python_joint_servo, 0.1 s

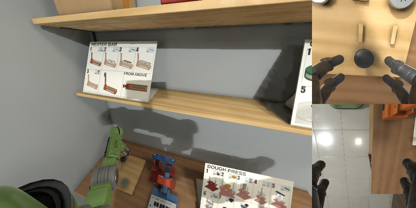R joints 70 -20 89 44 119 149 47, 219 -581 234, 0 0 -100, 100 3 0, 126, tips 18 -74 147, 18 74 147, -18 74 147, -18 -74 147. L joints 30 19 41 31 144 111 27, 536 459 88, 0 0 -100, -4 100 0, 68, tips 18 42 147, 18 -42 147, -18 -43 147, -18 43 147. Torso joints 756. Base. Camera 119 29 869, 82 28 -49, 32 -95 0
right.servo_j([1.228, -0.346, 1.560, 0.761, 2.077, 2.601, 0.818])
right.gripper.move(0.126)
right.move_thumb(0.018, -0.074, 0.147)
right.move_index(0.018, 0.074, 0.147)
right.move_middle(-0.018, 0.074, 0.147)
right.move_ring(-0.018, -0.074, 0.147)
left.servo_j([0.524, 0.329, 0.720, 0.541, 2.515, 1.934, 0.464])
left.gripper.move(0.068)
left.move_thumb(0.018, 0.042, 0.147)
left.move_index(0.018, -0.042, 0.147)
left.move_middle(-0.018, -0.043, 0.147)
left.move_ring(-0.018, 0.043, 0.147)
torso.move(0.756)
base.move(0.000, 0.000, 0.000)

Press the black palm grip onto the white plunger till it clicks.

left.servo_j([0.523, 0.335, 0.704, 0.539, 2.523, 1.918, 0.468])
left.gripper.move(0.066)
left.move_thumb(0.018, 0.039, 0.147)
left.move_index(0.018, -0.039, 0.147)
left.move_middle(-0.018, -0.040, 0.147)
left.move_ring(-0.018, 0.040, 0.147)
